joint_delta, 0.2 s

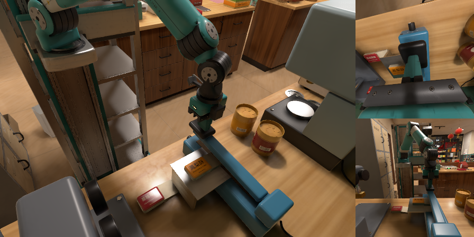R joints -27 54 83 0 43 28, 710 149 160, -1 0 -100, 0 100 0, 0. Torso joints 876. Camera 1020 -190 588, -59 45 -67, 57 82 5

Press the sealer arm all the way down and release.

R504474487500537497500
